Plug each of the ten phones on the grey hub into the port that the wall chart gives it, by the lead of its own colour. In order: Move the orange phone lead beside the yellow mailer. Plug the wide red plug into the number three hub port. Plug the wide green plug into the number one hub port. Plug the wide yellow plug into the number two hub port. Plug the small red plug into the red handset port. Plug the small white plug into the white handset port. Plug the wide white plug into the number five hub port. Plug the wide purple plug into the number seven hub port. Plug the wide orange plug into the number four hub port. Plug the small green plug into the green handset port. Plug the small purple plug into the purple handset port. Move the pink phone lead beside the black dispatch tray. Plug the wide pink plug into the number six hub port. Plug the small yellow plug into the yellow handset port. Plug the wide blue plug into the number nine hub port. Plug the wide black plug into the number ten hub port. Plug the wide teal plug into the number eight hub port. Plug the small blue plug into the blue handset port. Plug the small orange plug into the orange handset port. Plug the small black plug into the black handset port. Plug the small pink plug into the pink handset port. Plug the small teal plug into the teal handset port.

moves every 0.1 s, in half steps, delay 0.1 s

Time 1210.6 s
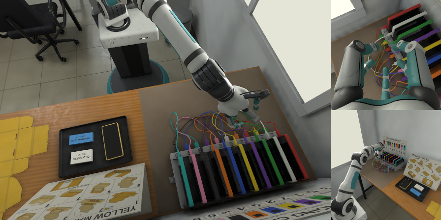C567 R569642306566574483429553454062t500461647i536488647m523531647r477532647l463488647e468585399

R484500494447454527500
R484500496449454527500
R484500496449452529500
R484500494450452531500
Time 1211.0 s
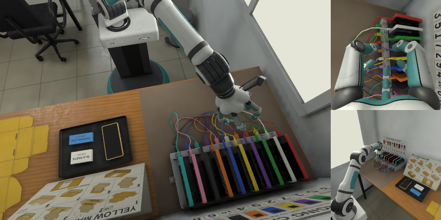C567 R565642304557578475445513417062t500461647i536488647m523531647r477532647l463488647e468584401

R484500494452452532500
R486500495455452534500
R486500495457452533500
R487498497464460528500
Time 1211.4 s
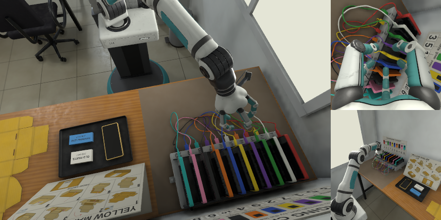C567 R562643302547581465487467406062t500461647i536488647m523531647r477532647l463488647e469582404

R487498497474470521500
R487498497482480517500
R486500495488488511500
R491500496495494505500
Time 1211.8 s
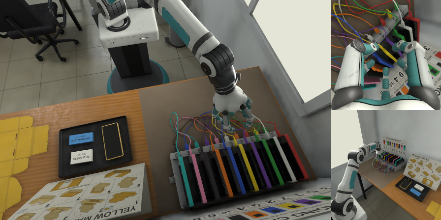C567 R560643301543581460507453412062t500461647i536488647m523531647r477532647l463488647e469581405

hold
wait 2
R497496503
Rt500505502i499501502m498498502r502498502l502502502
Rt500528501i500502506m497498506r503498506l502504506
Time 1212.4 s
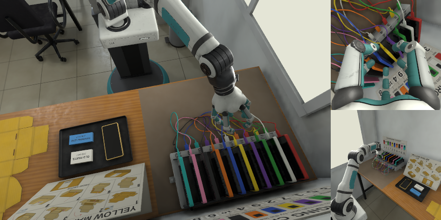C567 R559644301543581460509453412062t500461647i536488647m523531647r477532647l463488647e469581405

Rt500548493i492506507m495494508r507495508l506507508
Rt500556482i494506507m492490506r510491506l511509506
Ri490506503m493491503l510507503
Rt500520488r506493500
